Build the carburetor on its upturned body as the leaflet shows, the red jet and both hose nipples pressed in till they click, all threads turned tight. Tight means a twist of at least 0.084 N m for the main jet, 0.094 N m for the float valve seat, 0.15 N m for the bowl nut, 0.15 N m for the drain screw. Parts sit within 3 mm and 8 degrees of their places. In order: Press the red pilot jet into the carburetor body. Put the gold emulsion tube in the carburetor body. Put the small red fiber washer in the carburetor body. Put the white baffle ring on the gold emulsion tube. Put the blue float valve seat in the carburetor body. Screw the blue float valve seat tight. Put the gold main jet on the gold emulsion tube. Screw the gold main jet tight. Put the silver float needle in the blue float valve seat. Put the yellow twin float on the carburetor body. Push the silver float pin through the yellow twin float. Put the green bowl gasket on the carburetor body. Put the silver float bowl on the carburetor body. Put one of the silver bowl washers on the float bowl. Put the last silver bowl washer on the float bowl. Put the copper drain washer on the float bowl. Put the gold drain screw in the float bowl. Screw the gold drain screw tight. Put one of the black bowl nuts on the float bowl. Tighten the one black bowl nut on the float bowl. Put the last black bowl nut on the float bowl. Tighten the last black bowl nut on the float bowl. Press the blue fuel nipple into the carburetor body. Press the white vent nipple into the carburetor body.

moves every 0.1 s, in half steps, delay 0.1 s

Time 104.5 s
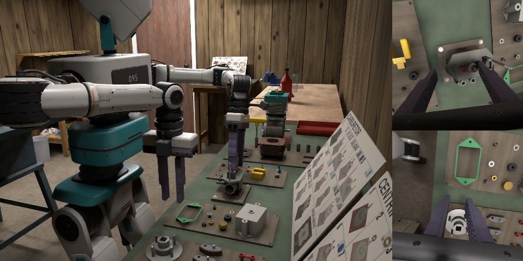C516 R487600436500600500593500464030e429526389 L534603491491597478464476410080e531540581

L518504492
L504496498
L480494506
L465496514
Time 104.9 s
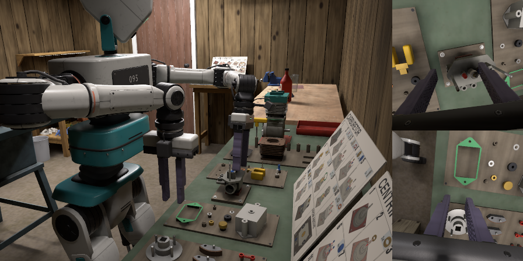C516 R487601436500600501593500464030e429526389 L535603491491597479465477409080e531540580

L473508511
L492518503
L510514495
L521514492
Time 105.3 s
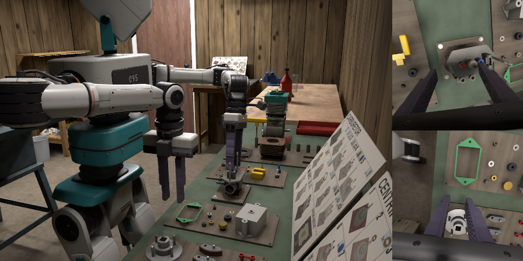C516 R487600437500600500593500464030e429526389 L532603492492597478465476409080e531540582

L529514489
L529512489
L517504494
L504496498
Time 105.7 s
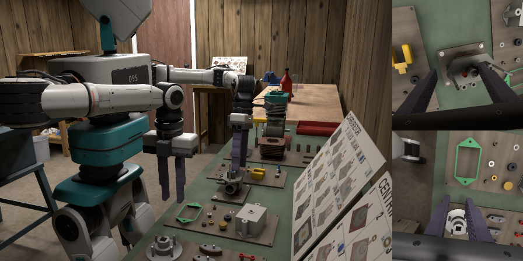C516 R487601436500600500593500464030e429526389 L536603491491597478464476410080e531541579

L482494508
L465496514
L472508512
L493518504
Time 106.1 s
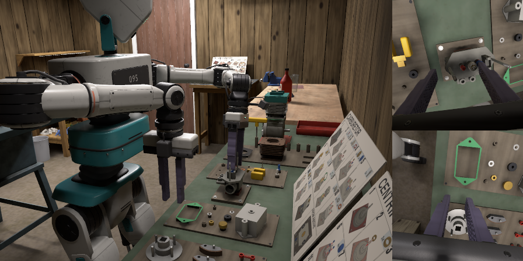C516 R487600436500600500593500464030e429526389 L531603493492597479465477409080e531540582

L511514497
L521514492
L529514489
L529512489
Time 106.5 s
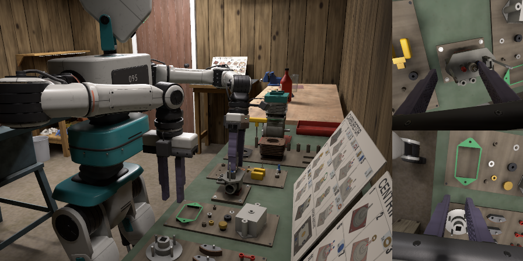C516 R487600436500600500593500464030e429526389 L534604491491597478464476410080e531541581

L518504492
L504496498
L483494506
L465496514
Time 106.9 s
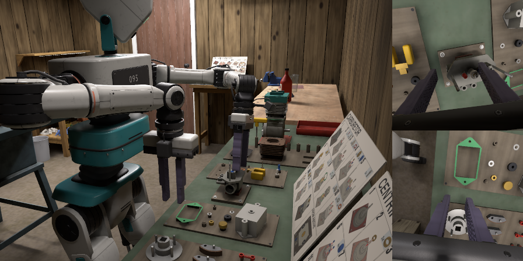C516 R487601436500600501593500464030e429526389 L535603491491597479465477409080e531540580

L472508512
L492518503
L510514495
L521514492
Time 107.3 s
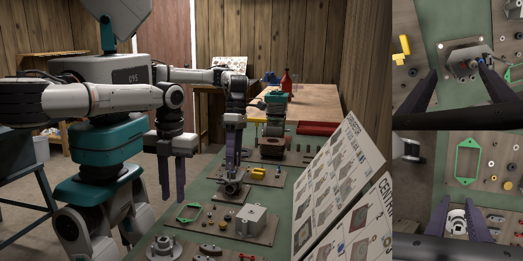C516 R487600437500600500593500464030e429526389 L532604492492597478465476409080e531541582

L531514488
L531512488
L518504492
L504496498
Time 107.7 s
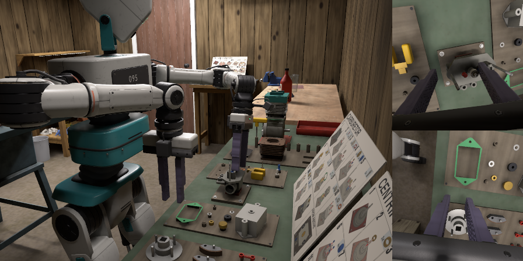C516 R487601436500600500593500464030e429526389 L536604491491597478464476410080e531541579

L482494508
L465496514e499490518
L473508511
L494518503
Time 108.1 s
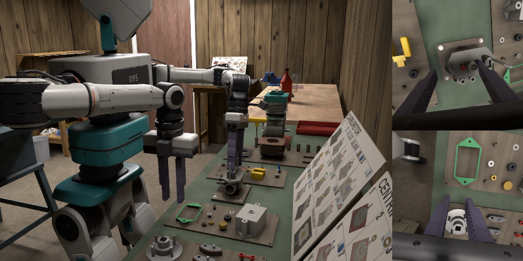C516 R487600436500600500593500464030e429525389 L531603492492597479465477409080e531540581

L511516497
L521514492
L529514489
L529514489
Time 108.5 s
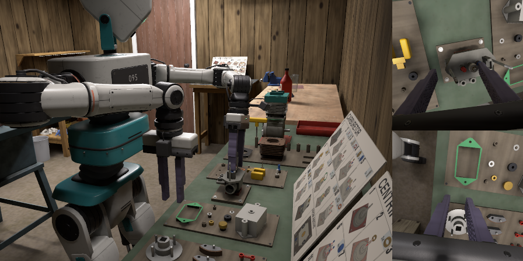C516 R487600436500600500593500464030e429525389 L534604491491597478464476410080e531541581

L522514491
hold
hold
hold
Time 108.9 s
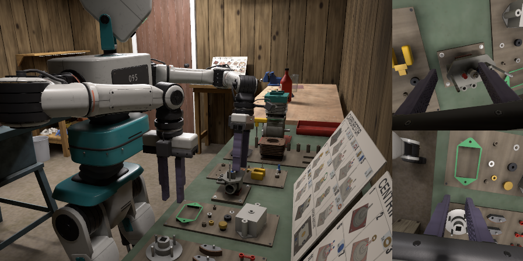C516 R487600436500600500593500464030e429526389 L536604490490597478464476410080e531541579

L504502498
L499494501
L479494508
L465496514
L473508511
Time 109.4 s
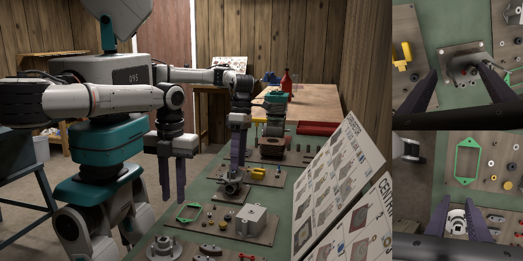C516 R487600436500600501593500464030e429526389 L532603492492597479465477409080e531540581

L493518504
L511516497
L521514492
L529514489
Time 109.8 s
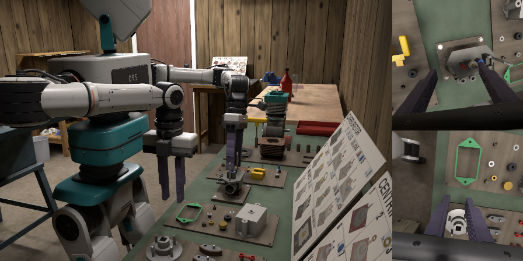C516 R487600437500600500593500464030e429525389 L532604492491597478464476410080e531541581

L534514488
L525514491
hold
hold
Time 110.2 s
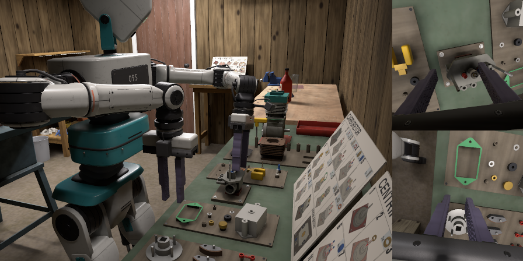C516 R487600436500600500593500464030e429526389 L536604490490597478464476410080e531541579

hold
L504498498
L503482500
L500452500
L499428501501498499497
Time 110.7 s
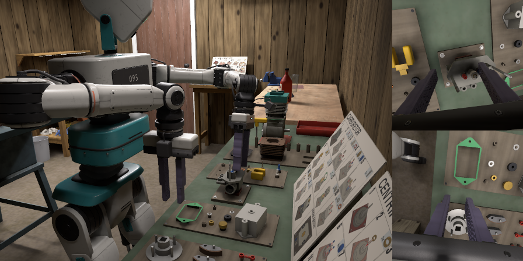C516 R487601436500600501593500464030e429526389 L537601490491597479465477409080e531538579

L499414499500492503500
L496414496499484510500
L493446490495466520500
L487482485492448531481
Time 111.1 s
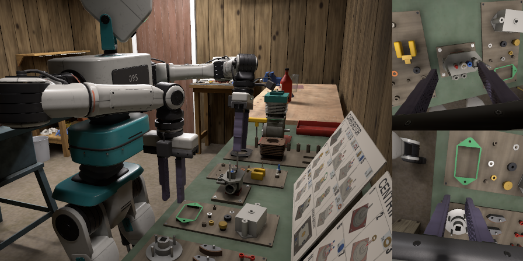C516 R487600436500600500593500464030e429525389 L536583490489597477475475407077e531532579

L487500485493438537500e499516524
L487502485493436537490e498514528
L485502483491438536500
L487502482491438536490
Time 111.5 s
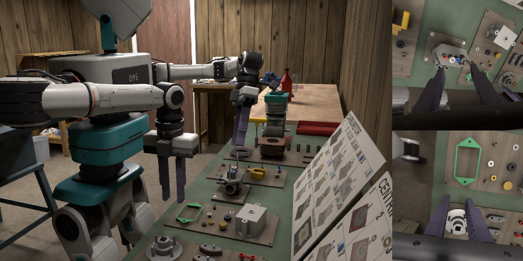C516 R487601436500600501593500464030e429526389 L533583486478591464526470408048e531536584

L490500482491438536500
L491498483490438537490
L491498483490438537500
L494500483491438536491
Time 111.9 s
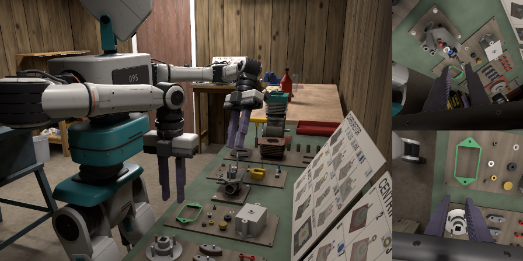C516 R487600436500600501593500464030e429526389 L531583483476581446572478434028e529540592

L494502483493436537500
L494510486493440534500
L495540490494460524500e491516522
L497570494496480513500
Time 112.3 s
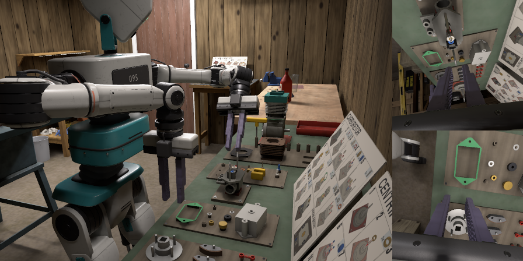C516 R487600436500600501593500464030e429525389 L529584479484572432596496473019e527543599

L500570497499492504500
L500550500499498501497
L500524500500500500500
hold
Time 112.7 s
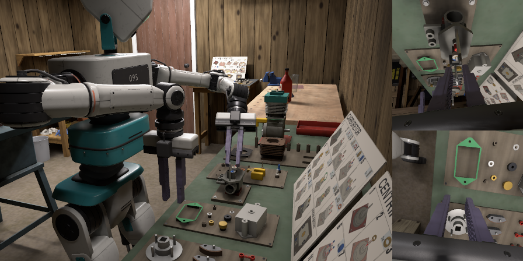C516 R487601436500600500593500464030e429525389 L529597479485570431598500479019e526548599

hold
hold
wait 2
L500510500
L500518500
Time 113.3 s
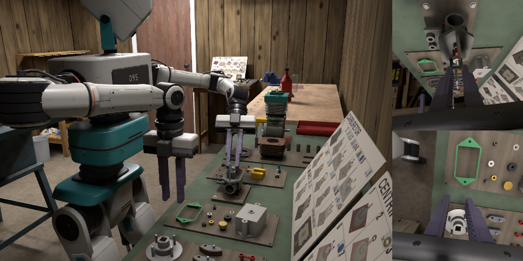C516 R487601436500600500593500464030e429525389 L529598479485571431598500479016e526549599

L500514500
hold
hold
L501502501500500500490
hold
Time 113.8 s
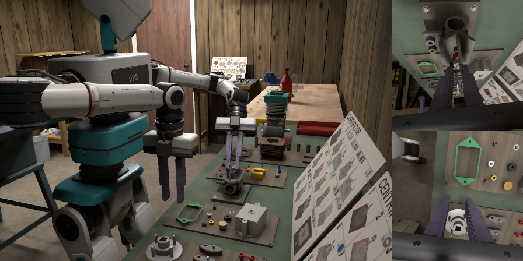C516 R487601436500600500593500464030e429525389 L529600479485571431598500479016e526549599

hold
hold
hold
hold
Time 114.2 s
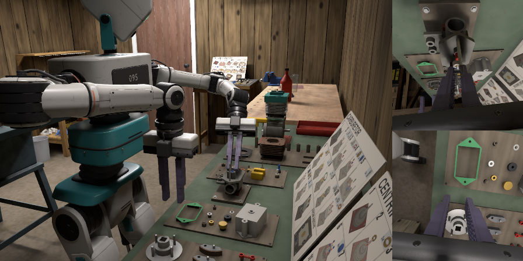C516 R487601436500600500593500464030e429525389 L529600479485571431598500479011e526549599

L500500500500502500500
L500502500500510500500
L499502499501520499500
L499502499501526499500
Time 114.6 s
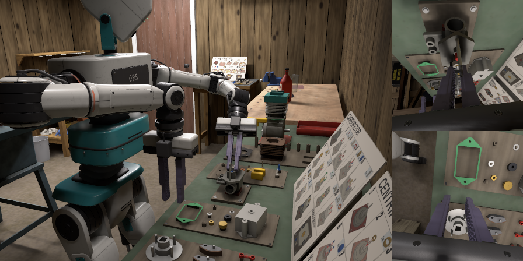C516 R487600436500600500593500464030e429525389 L529600479481571432597500474011e526550598

L499502499500528500500
L497500500500528500500
L499500499499524499500
L499500499499516499500
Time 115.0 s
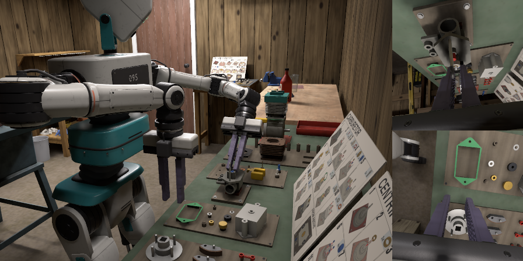C516 R487601436500600500593500464030e429525389 L529600479468571437589501455011e527552593

hold
hold
L499500499500500500510
L499500499500500500506
hold
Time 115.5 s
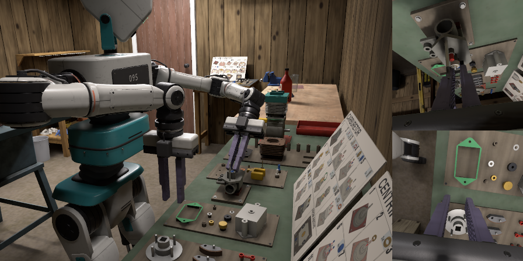C516 R487601436500600500593500464030e429525389 L529600479466571438588500452011e527552592

hold
hold
hold
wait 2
L503502500500486500500
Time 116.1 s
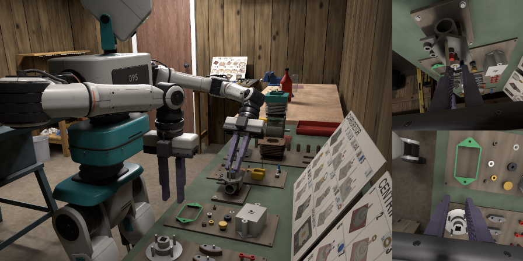C516 R487601436500600500593500464030e429525389 L529600479466571438587500451017e527552592

L504502498500474500500
L503500500500470500500
L500498500500472500500
L500500500500484500500
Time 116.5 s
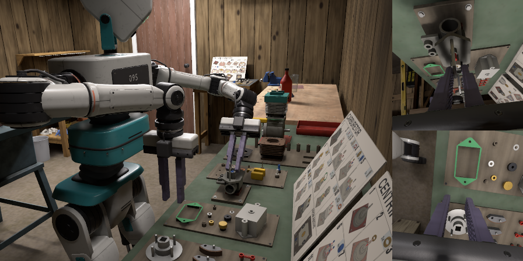C516 R487601436500600501593500464030e429525389 L529600479479571432595500470017e526550597

L500500500
hold
L500500500500500500489
L500500500
hold
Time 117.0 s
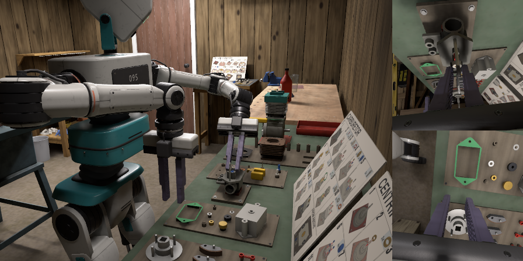C516 R487601436500600500593500464030e429525389 L529600479481571432596500472011e526550598

hold
L500500500500502500500
L500500500500514500500
L499500499500526500500
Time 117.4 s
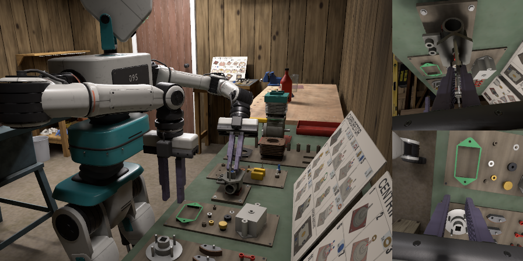C516 R487601436500600500593500464030e429525389 L529600479478571433595500468011e526551597

L499500499500532500500
L497500500499530499500
L499500499499520499500
hold
